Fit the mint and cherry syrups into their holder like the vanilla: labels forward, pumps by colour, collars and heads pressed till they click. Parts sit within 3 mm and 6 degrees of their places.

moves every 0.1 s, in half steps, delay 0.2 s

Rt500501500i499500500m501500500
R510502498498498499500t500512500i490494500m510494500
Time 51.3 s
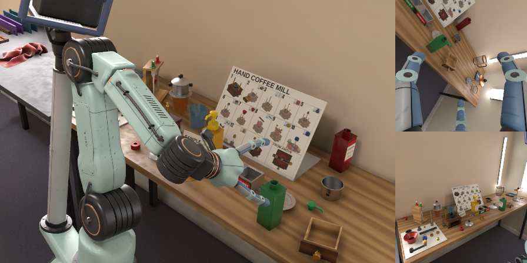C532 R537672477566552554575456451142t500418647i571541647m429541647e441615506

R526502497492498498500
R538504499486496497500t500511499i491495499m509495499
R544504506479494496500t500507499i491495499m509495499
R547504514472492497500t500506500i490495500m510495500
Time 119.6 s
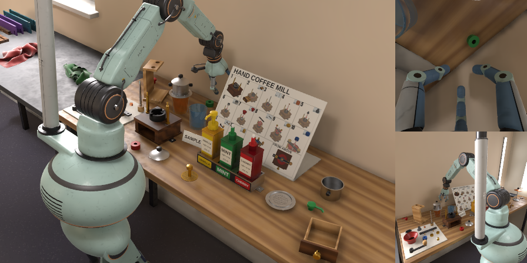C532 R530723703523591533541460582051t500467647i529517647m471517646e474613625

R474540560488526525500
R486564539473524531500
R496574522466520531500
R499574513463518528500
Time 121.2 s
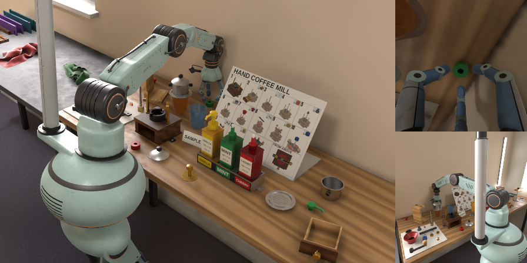C532 R522750718500600500576500564051t500467647i529517647m471517646e481658647

R500522500
R500516500t500506500i496497500m504498500
R500508500t500506500i495497500m504498500
R500504500t500506500i495497500m504498500
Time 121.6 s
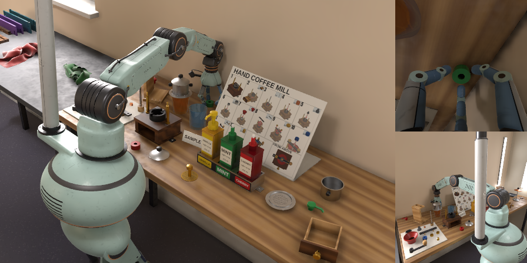C532 R523755717500600500576500564043t500472647i526515647m474515646e481661648

Rt500506500i495497500m504498500
Rt500506500i495497500m504497500
Rt500508497i491494496m508495497
Rt500522488i472483482m527484484
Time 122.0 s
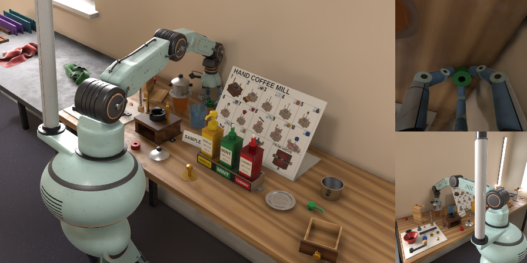C532 R522756717500600500576500565034t500477647i522513647m477514647e481661648

Rt500535476i459476463m541476465
Rt500538472i456474457m544474458
Rt500537473i457474458m544475459
Rt500532479i462475467m540477467
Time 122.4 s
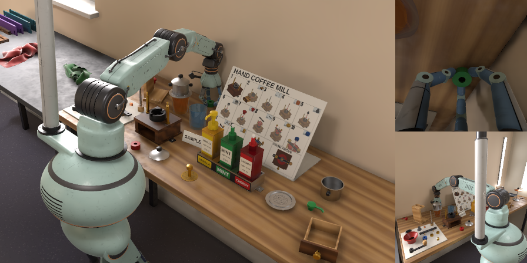C532 R522756717500600500576500565029t500480646i519512646m479512646e481661648

R500498500t500526485i467478475m535480475
R500488500
R500476500m535481476
R500460500
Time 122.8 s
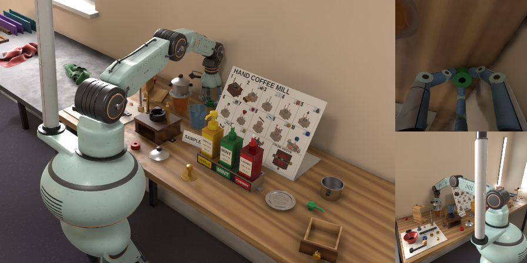C532 R522755717500600500576500565029t500481646i519513646m478512646e481660648

R500442500
R500420500503500498500
R499404498505500497500
R499394498509500496500
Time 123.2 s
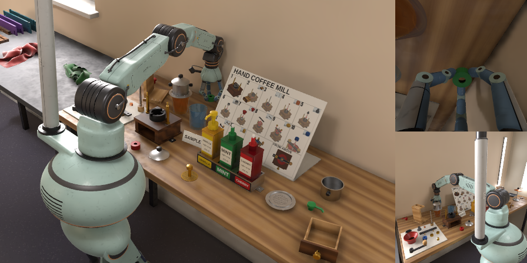C532 R523745718501600501576499564029t500480646i519513646m479513646e480651646

R499390498513500494500
R500390490516500491500
R500392483518500490500
R502396467520500486500
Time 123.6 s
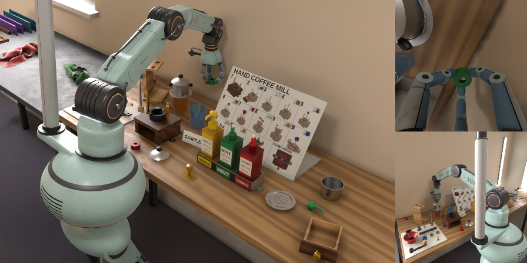C532 R523722717505599509576490564029t500480646i519512646m479513646e476631639

R502402454520500486500
R505414438520500486500
R508428424519502485500
R509442408517502483500i468478475m535481475
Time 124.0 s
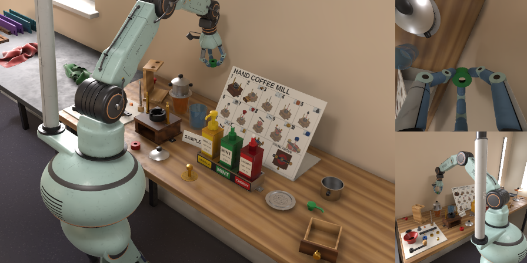C532 R523699710515596524574473561029t500480646i519512646m479513646e469608623

R508458397515502482500
R509474391512502482500
R509484394507502483500t500528483i465477473m537480473
R509490391505502482500
